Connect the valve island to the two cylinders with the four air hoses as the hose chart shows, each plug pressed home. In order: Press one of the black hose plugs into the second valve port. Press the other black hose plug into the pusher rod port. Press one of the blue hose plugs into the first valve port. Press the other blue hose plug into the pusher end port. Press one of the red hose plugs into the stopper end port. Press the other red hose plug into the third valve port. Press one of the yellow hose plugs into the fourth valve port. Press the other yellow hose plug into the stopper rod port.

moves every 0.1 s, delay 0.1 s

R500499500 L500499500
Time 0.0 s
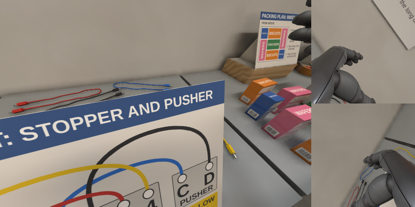C542 R541492278409507542542527587096t515488623i521606624m504606625r487607622l472604602e630533251 L387501263540496592592502460096t515512623i521394624m504394625r487393622l472396602e387553148 E493521

R500497499 L500497499
R501493498e499495500 L501493498e502491495
R501488497501500500500e500491498 L501488497501500500500e503482491
R501483496e501486495 L501483496e503475489
R501480496e501482492 L501480497e500471490
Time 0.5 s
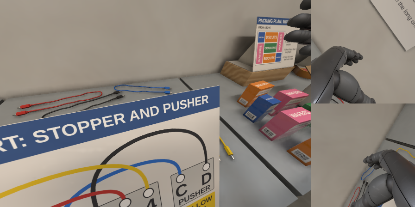C541 R540493280409507541542526587096t515488623i521606624m504606625r487607622l472604602e629535254 L387502264540495592592502460096t515512623i521394624m504394625r487393622l472396602e388554149 E493521

R501477498e501479492 L500476498e498467492
R500472499e499476494 L500472499e496465494
R500473500500500500500e498476496 L500472499e495467496
R500475500e500478494 L501475500e495470496
R500478500e501480491 L501478501e495472496
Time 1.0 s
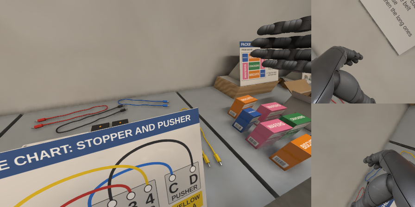C536 R539497290409507541541526587096t515488623i521606624m504606625r487607622l472604602e628541262 L385505273540495592592502460096t515512623i521394624m504394625r487393622l472396602e386554155 E493521

R501479500e501480491 L500479501e495474497
R501479501e501481493 L500479500e495476498
R501480501e501482493 L500480501e495477498
R500481501e501482493 L500480501e495478498
R500481501e500482494 L500480501e495478499
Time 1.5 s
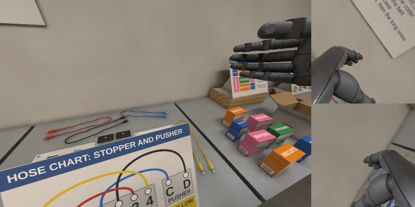C531 R538500298409507541541526587096t515488623i521606624m504606625r487607622l472604602e627545267 L384509282540495592592502460096t515512623i521394624m504394625r487393622l472396602e382555163 E493521

R500480502e500481494 L500480501e495478499
R500480502e500481494 L500480501e495477499
R501478502e501479493 L501478502e495475500
R501480501e501481494 L501480502e496477500
R501482502e499483496 L500481502e496480500
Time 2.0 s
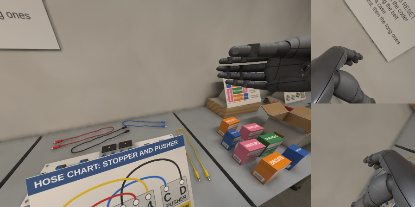C528 R537504307409507541541526588096t515488623i521606624m504606625r487607622l472604602e626549272 L384512290540495592592502460096t515512623i521394624m504394625r487393622l472396602e379557170 E493521

R500483502e500484496 L500483502e496481500
R500479502e499480497 L500479502e496477500
R500479502e500479496 L500479502e496476500
R500477502e499478497 L500477502e496475500
R500476503e499477497 L501476503e497473500
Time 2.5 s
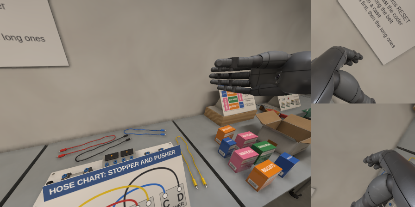C525 R536507314409507541541526587096t515488623i521606624m504606625r487607622l472604602e625552277 L382515297540495592592502460096t515512623i521394624m504394625r487393622l472396602e376559177 E493521

R500479503e498480498 L501478503e497476500
R501482503e499482498 L501481503e498478500
R501482503499500500500e499483499 L500482502e498480500
R501480503e499481499 L500480502e498478499
R500477502e498479500 L500477502e498475500
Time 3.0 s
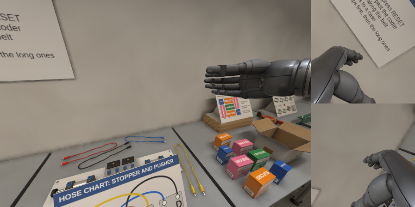C523 R535508319409507541541526587096t515488623i521606624m504606625r487607622l472604602e624554281 L382517303540495592592502461096t515512623i521394624m504394625r487393622l472396602e374559182 E493521

R500479502e498479500 L500479503499500500500e499473499
R500482503e499482500 L500481503e499475499
R500486503e500485498 L500485503e500477497
R501490503 L501490502e501484497
R501495502 L501494501e501492498
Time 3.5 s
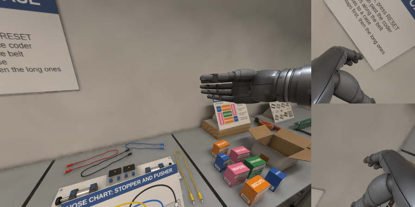C521 R535512324409507541541526587096t515488623i521606624m504606625r487607622l472604602e623558284 L381520307540496592592502460096t515512623i521394624m504394625r487393622l472396602e373559185 E493521

L501498501e500499500
Le500499501
hold
hold
hold
E501503
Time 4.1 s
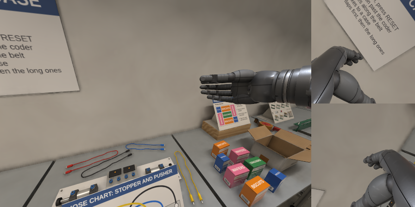C521 R535511324409507541541526587096t515488623i521606624m504606625r487607622l472604602e623557284 L381520307540496592592502461096t515512623i521394624m504394625r487393622l472396602e373557185 E493521

E504521
E510552
E516585
E520607
E521610
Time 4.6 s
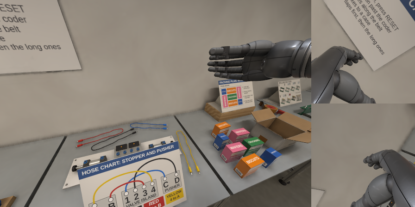C531 R538507323410507544544526586096t515488623i521606624m504606625r487607622l472604602e625553281 L384516311542496590591502458096t515512623i521394624m504394625r487393622l472396602e372553190 E495530

E518593
E511559
hold
hold
hold
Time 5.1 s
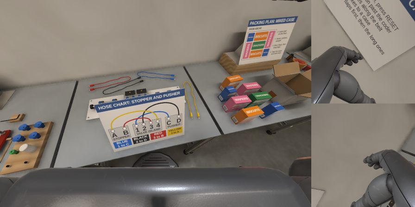C556 R546499325414507551551526582096t515488623i521606624m504606625r487607622l472604602e629544276 L391507326550496587587502450096t515512623i521394624m504394625r487393622l472396602e369544205 E500556

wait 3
B500500499
B504500491
B511499477
R501500504 B519499460
B526498447
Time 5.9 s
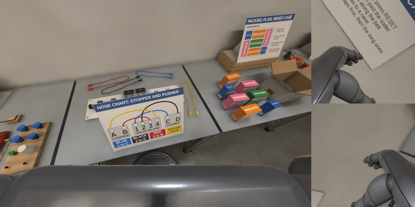C556 R546498325414507551551526582096t515488623i521606624m504606625r487607622l472604602e629544278 L391507326550496587587502450096t515512623i521394624m504394625r487393622l472396602e369544207 E500556

R501501506499500500500 B531497436
L501500504 B533496431
B534496428
B533497430
B529497438
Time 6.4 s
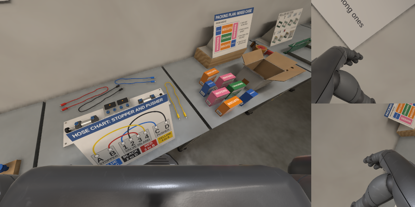C557 R546499326414507551551527582096t515488623i521606624m504606625r487607622l472604602e629544276 L391507327550496587587501450096t515512623i521394624m504394625r487393622l472396602e369544206 E500556

B524498448
B518499462
B510500480
hold
hold
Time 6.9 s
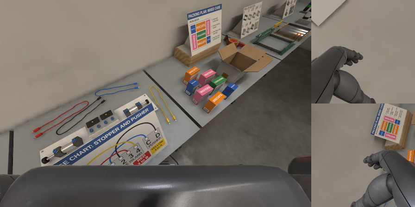C557 R546499325414507551551527582096t515488623i521606624m504606625r487607622l472604602e629544275 L391507326550496587587502450096t515512623i521394624m504394625r487393622l472396602e369544204 E500556

hold
hold
hold
hold
Lm500501500
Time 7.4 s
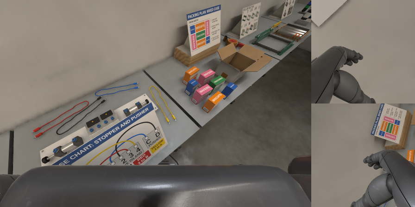C556 R546498325414507551551526582096t515488623i521606624m504606625r487607622l472604602e629544277 L391507326550496587587502450096t515512623i521394624m504394625r487393622l472396602e369544206 E500556

Li498500500m500515500r500508501l500501501
Li496500500m500547485r500538496l502520507
Li495500500m501555465r502563471l505552499
Lm502543453r502555450l507563472
Li498500500m502519463r502528451l505543452
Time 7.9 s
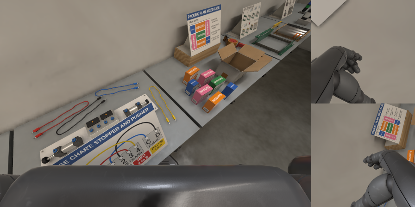C556 R546498325414507551551527582096t515488623i521606624m504606625r487607622l472604602e629544276 L391507326550496587587502450081t515512623i518394624m504438611r487432617l473418609e369544206 E500556

Lr501506472
Ll500500481
Lr500499497
L503502506499500501500t500495501i499505501r500499498l501500498
L507506513496500502500t500489501i499511501
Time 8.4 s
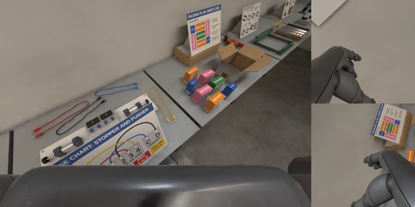C556 R546498325414507551551527582096t515488623i521606624m504606625r487607622l472604602e629544276 L391507326550496587587502450072t515512623i516395624m506457575r490460568l478461561e369544206 E500556

L510517521493501504500t500488501i500511501
L512530525491501506500t500489499i500512496
L512541525489501507500t500490494i500513488
L511547522488501508500t500488487i501514483
L509550519487501508500t500488484i501511487
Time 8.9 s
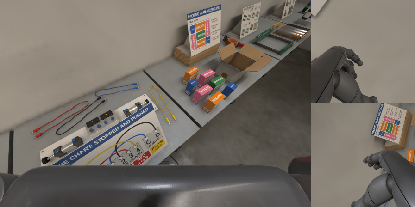C557 R546498325414507551551527582096t515488623i521606624m504606625r487607622l472604602e629544276 L395516334551508586586502449049t515498624i515411623m506457575r490460566l479461560e366543214 E500556

L509550517488501508500t501490487i502510493
L509552516488501508500t501489493i501509498
L508552515487500508500t500496498i500501499l500500499
L507552514487500508500t501487497i502510496m500500497r500500498l500500498
L506553513487501508500t500498500i500502500m500500499r500501500l500500499
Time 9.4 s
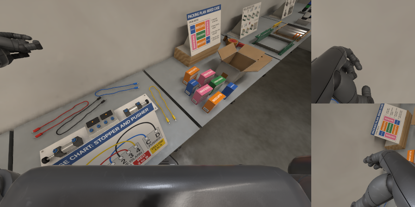C557 R546498325414507551551527582096t515488623i521606624m504606625r487607622l472604602e629544276 L400546343549535580585503447021t516479606i517429607m506457575r490460566l479461560e364543222 E500556

L506553512487501508500
L506552511488501508500t500501501m500500502r500500501l500500501
L506552511488501508500t500495498i501507498m500500499r500499499l500499500
L505554511487501508500t500499500i500500501m500500501r500499500l500500501
L506554511487501508500
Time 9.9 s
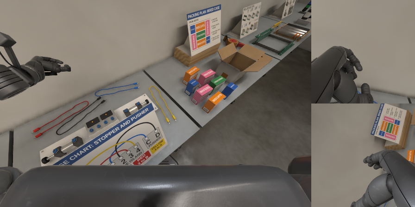C557 R546498325414507551551527582096t515488623i521606624m504606625r487607622l472604602e629544276 L402574349544558569583503445015t517474606i517433607m506457574r490460566l478461559e363546234 E500556

L505554510487500509500t500502501i499496501
L505553509488500509500
L505554508487501508500
L504553508488501508500
L504553508488501508500e508517530
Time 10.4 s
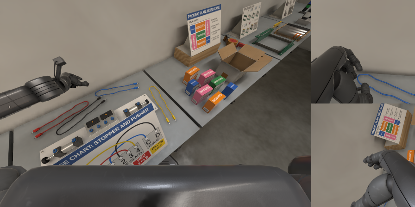C557 R546498325414507551551527582096t515488623i521606624m504606625r487607622l472604602e629544276 L404600352536576555582502443015t517475606i517432608m506457574r490459566l478461560e364555249 E500556

L505554508487501508500e510519531
L504553508487501508500e512521530
L504554506488501508500e514523528
L503551505489501508500
L502544503491500507500
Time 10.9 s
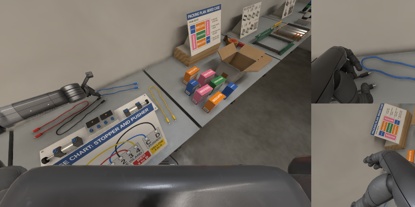C557 R546499325414507551551527582096t515488623i521606624m504606625r487607622l472604602e629544276 L406631356524591534581500441015t517475606i517432607m506457575r490459566l478461560e369565264 E500556

L501535502494500504500
L501522501497500502500
hold
hold
L500498499
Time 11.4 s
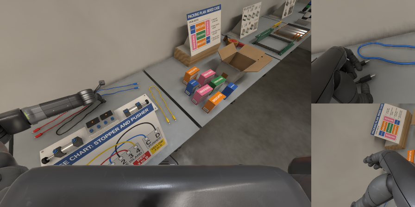C557 R546499325414507551551527582096t515488623i521606624m504606625r487607622l472604602e629544276 L406647357518595524580500440015t517475606i517432607m506457575r490459566l478461560e374573271 E500556

hold
hold
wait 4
L497508501
L493518502
L493525502
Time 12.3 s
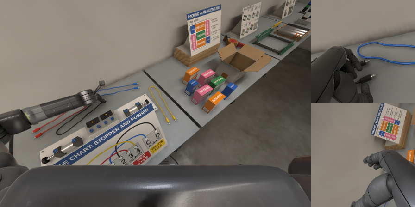C557 R546499325414507551551527582096t515488623i521606624m504606625r487607622l472604602e629544276 L406648357518595524580500440015t517475606i517432607m506457575r490459566l478461560e374573271 E500556

L494524501
L497520500501501500500
L499515499e503504503
L500511500
L501509500
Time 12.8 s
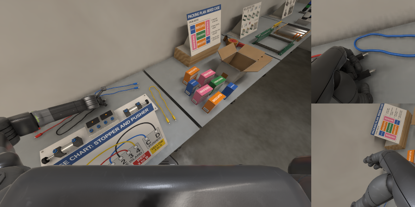C557 R546499325414507551551527582096t515488623i521606624m504606625r487607622l472604602e629544276 L404660357518595525580500440015t517475606i517432607m506457575r490459566l478461560e376577271 E500556

hold
L501504499
hold
Lt500501502i500500501
hold
Lt501496502i501504501
L500502500i500505500
L500501500t500496501i500505500
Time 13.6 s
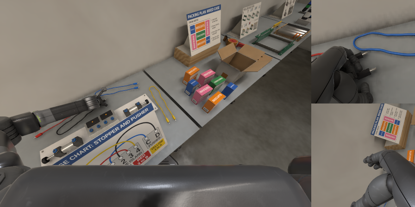C556 R546499325414507551551527582096t515488623i521606624m504606625r487607622l472604602e628544276 L403660358519595525580500440014t517474606i517432608m506457574r490459566l478461560e376578272 E500556

Li500505500
Lt500498500i501505500
Lt500498500i501505500
Lt500497500i501505500
Li499500500
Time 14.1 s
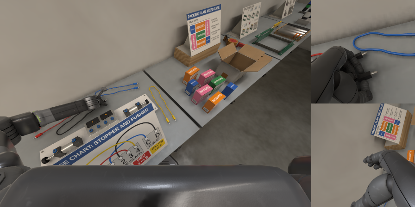C557 R546499325414507551551527582096t515488623i521606624m504606625r487607622l472604602e629544276 L403660358519595525580500440006t518469606i518440608m506457574r490459566l478461560e377578272 E500556

Lt500493497i501507496m500500498r500500499l501500499
Lt501486492i503514491m500500497r500500497l501500497
Lt502480489i504520487m500500497
Li504518488m500500497r500500497
Lt502480489i504518489m500500497r500500497l501499497
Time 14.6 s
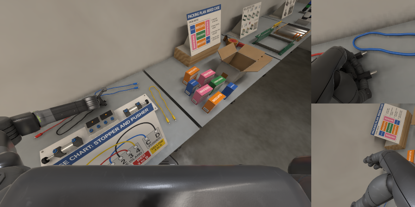C557 R546499325414507551551527582096t515488623i521606624m504606625r487607622l472604602e629544276 L403661357518595525580500440002t518467605i519443606m506457571r490460563l479461557e377578272 E500556

L500499499m500500497
L500492499m500500497r500500497
L500484499t502482490i504517490m500500497r500500497l500500498
L500476500501504504500t502486492i503514492m500500497l500500498
L501474498503508508500t501491495i502510496m500500497r500499497l500500498
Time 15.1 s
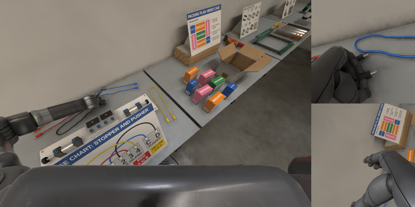C557 R546499325414507551551527582096t515488623i521606624m504606625r487607622l472604602e629544276 L404658357518595525580500440001t518466606i519443607m506457567r490460560l479460554e376576271 E500556

L501475497504512512500i502509496m500500497r500499497l500499498
L501478496504513514500m500499498
L501479496504514514500t501491495m500499498r500499499
L502480496505514514500
L502480495505514514500m500499499r499498499l500499499
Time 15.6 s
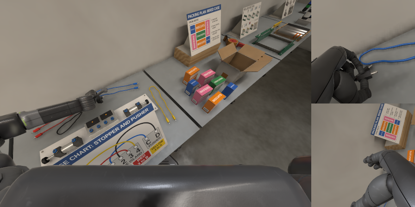C557 R546499325414507551551527582096t515488623i521606624m504606625r487607622l472604602e629544276 L403645356503596529562521425002t518466606i520443607m506456563r490459556l479459551e372572268 E500556

L502481493505514514500
L502481492504514514500
L502481491504514514500
L503481491504514514500
L503482489505514514500
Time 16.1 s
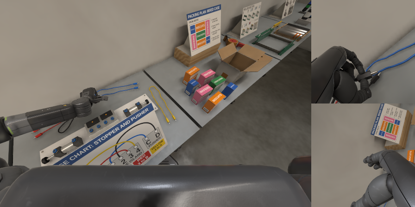C557 R546499325414507551551527582096t515488623i521606624m504606625r487607622l472604602e629544276 L404635352487592538535540415003t518466606i520443607m506455562r490457556l478458551e369568262 E500556

L503484488505514514500
L504485487505514514500t501490494i501510495
L504485487504514514500t501491495i501509496
L504486486504514514500
L504487485504515514500
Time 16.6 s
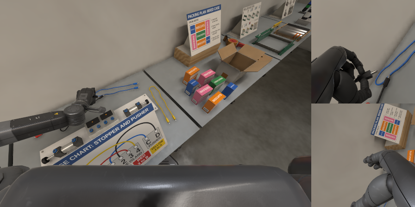C557 R546499325414507551551527582096t515488623i521606624m504606625r487607622l472604602e629544276 L405627347476584549502551414002t518466606i520443608m506455562r490457556l478458551e366563255 E500556

L505488484505515514500
L505489483505514514500
L505491482504514514500t501490494i501510495
L505492482504514514500t500491495i500509496
L505492483504514514500i500509495
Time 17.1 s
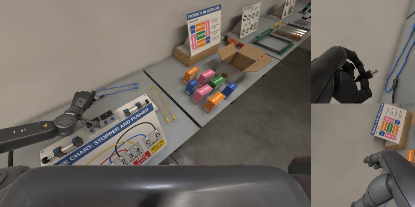C557 R546499325414507551551527582096t515488623i521606624m504606625r487607622l472604602e629544276 L407621338470572562467553422002t519466606i521443608m506455562r490457556l478458551e364557246 E500556

L505494482505514514500
L505495481505514514500
L506496481504514514500t501490495i502510494
L505496482504514514500
L506498481504515514500t501491495i502509495
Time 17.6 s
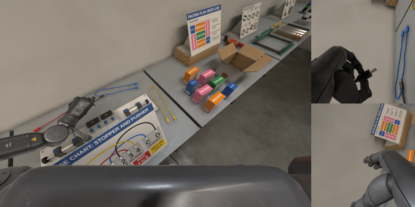C557 R546499325414507551551527582096t515488623i521606624m504606625r487607622l472604602e629544276 L410618329470559575437547438002t519466606i519443608m506455562r490457556l478458551e363551238 E500556

L506499481504514514500i501510495
L506499481505514514500
L505500483504513514500t500492496i502509495e500491488
L504501489502509509500t499491495i502510494e501497492
Li502509495
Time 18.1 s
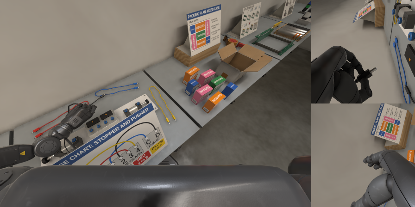C557 R546498325414507551551527582096t515488623i521606624m504606625r487607622l472604602e629544276 L413617320476547585415532459002t520466606i519443608m506455562r490457556l478458551e363545232 E500556

Lt499492496
hold
hold
hold
hold
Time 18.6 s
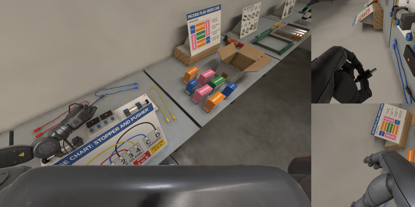C557 R546499325414507551551527582096t515488623i521606624m504606625r487607622l472604602e629544276 L413617320477546586414532460002t519466606i519443608m506455562r490457556l478458551e363545231 E500556

hold
hold
hold
L503501494502506506500
L505502486504511512500
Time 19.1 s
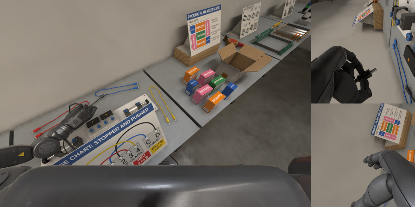C557 R546499325414507551551527582096t515488623i521606624m504606625r487607622l472604602e629544276 L413617320478546586414532461002t519466606i519443608m506455562r490457556l478458551e363545231 E500556

L506505482505514515500
L507506483505515514500
L507510485504515514500t500490495i502511494
L506513487504514514500t500492496i502509495
L503517490503511512500i501509495
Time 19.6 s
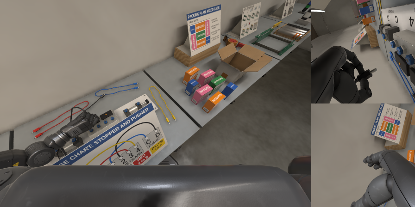C556 R546498325414507551551527582096t515488623i521606624m504606625r487607622l472604602e629544276 L417620311490535593402510485002t519466606i520443608m506455562r490457556l478458551e363543230 E500556

L501519493502509509500
L500519496501505505500
L501517499
L501510500t500491495i501510494
Lt500489494i502512493
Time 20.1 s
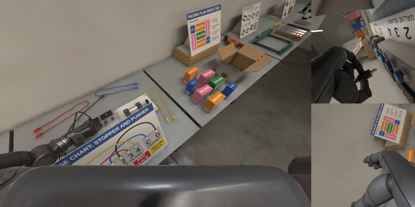C556 R546499325414507551551527582096t515488623i521606624m504606625r487607622l472604602e629544276 L418629308496531595400500496002t519466606i519443608m506455562r490457556l478458551e363547233 E500556

Lt500492496i502509495
L501499501
hold
hold
hold
hold
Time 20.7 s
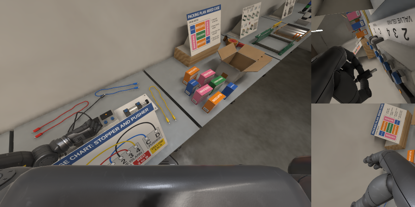C556 R546499325414507551551527582096t515488623i521606624m504606625r487607622l472604602e629544276 L418630308496531595400500496002t519466606i519443608m506455562r490457556l478458551e363548234 E500556

hold
hold
hold
L500503501503500500500
L500506502506500500500
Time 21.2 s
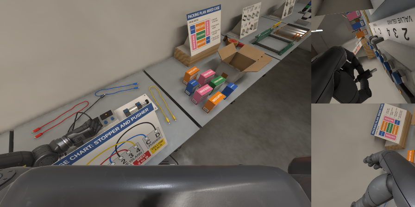C556 R546499325414507551551527582096t515488623i521606624m504606625r487607622l472604602e629544276 L418629308496531595400500496002t519466606i519443608m506455562r490457556l478458551e363548234 E500556

L500508502507501499500
L500507502506501499500t500490494i502511493
L500506502504500500500t500490495i502511494
L500505501
L500504500t500492496i502509495
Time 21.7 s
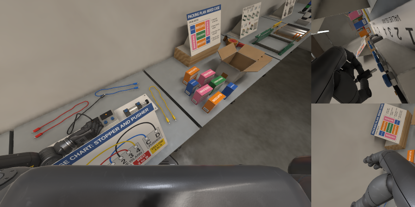C557 R546499325414507551551527582096t515488623i521606624m504606625r487607622l472604602e629544276 L418632309497522597400502497002t519466606i519443607m506455562r490457556l478458551e363553238 E500556

L500503500
L501503500
L501503500
hold
Lt501491495i501511494
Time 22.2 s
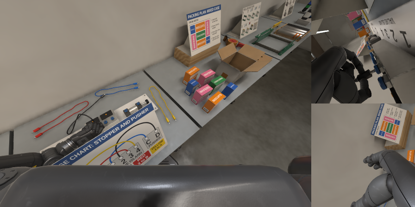C556 R546499325414507551551527582096t515488623i521606624m504606625r487607622l472604602e629544276 L418634309497521598400501496002t518466606i520443608m506455562r490457556l478458551e363555239 E500556

L500501501t501489494i501513493
Lt501487493i502514491
Lt502485491i502516489
Lt502484491i500517489
L499502500t503478487i503521485
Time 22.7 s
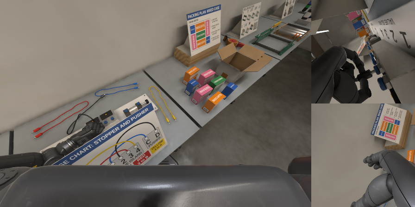C556 R546499325414507551551527582096t515488623i521606624m504606625r487607622l472604602e629544276 L418635309496521598400501496001t518465605i520443607m506455562r490457556l478458551e363555239 E500556

L499505500500500498500t503477485i504522483
L499507500500500497500t503475484i505524483
L498509500499500497500
L498509500499500498500
L498510500499500498500
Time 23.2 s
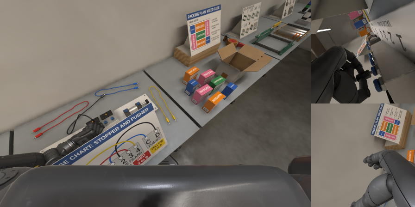C556 R546499325414507551551527582096t515488623i521606624m504606625r487607622l472604602e629544276 L417636309497521598400505496000t516464605i519443607m506455562r490457556l478458551e363557240 E500556

L497511501499500498500
L496511502
L495511502499500500500
L494510501
L493509499
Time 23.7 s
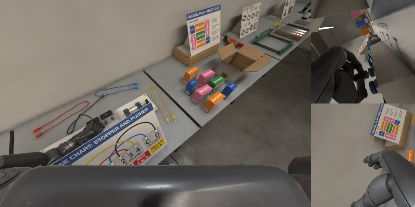C556 R546499326414507551551527582096t515488623i521606624m504606625r487607622l472604602e628544277 L417637310498521598400509496000t512463603i518442608m506455562r490457556l478458551e363559242 E500556

L494509497
L496509496t508479487i506526480
L498509496
L499509497
L500508499
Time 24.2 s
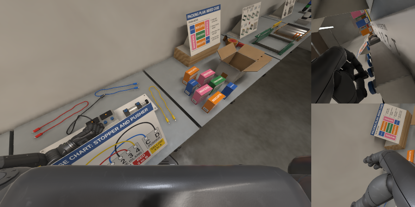C556 R546499326414507551551527582096t515488623i521606624m504606625r487607622l472604602e628544276 L417638309498521598400509496000t512462603i518442609m506455562r490457556l478458551e363559242 E500556

L499508501
L498508502
L497507502
L497507501
L497506500
